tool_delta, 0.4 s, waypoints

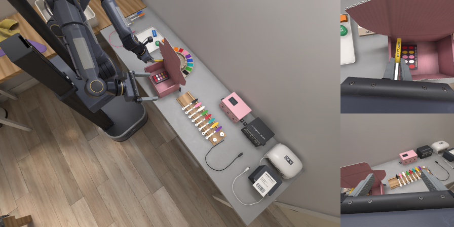R -81 635 356, 85 45 28, 30 3 -95, 110. L -115 906 707, 44 88 17, 37 0 -93, 12. Base. Camera 1063, 0 94 34, 100 0 0

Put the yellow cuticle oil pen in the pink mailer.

R500500500500500500500 L504573527506489488498
